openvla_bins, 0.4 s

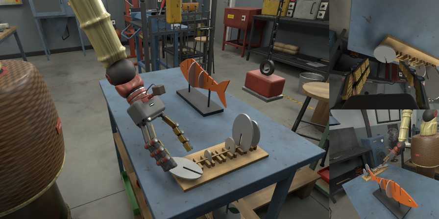R 37 121 563, 58 81 -9, 58 -33 75, 87. Base. Camera 459, -3 -87 -50

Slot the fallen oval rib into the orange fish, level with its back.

127 134 132 106 146 80 168 128 128 128
